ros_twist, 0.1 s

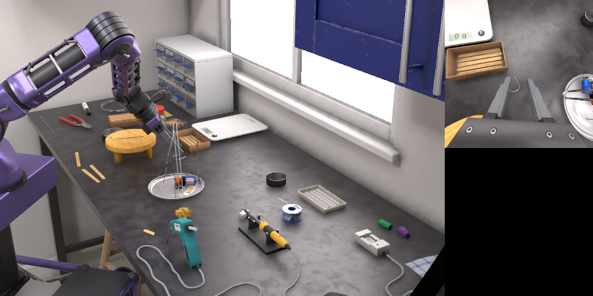R 313 489 39, 51 27 -82, 47 -88 0, 35. Camera 963 -1132 792, -27 88 -40, 96 29 -2

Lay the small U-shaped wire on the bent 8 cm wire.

twist: {linear: {x: 0.007, y: -0.015, z: -0.082}, angular: {x: 0.00, y: 0.00, z: 0.00}}
gripper: {position: 0.018}
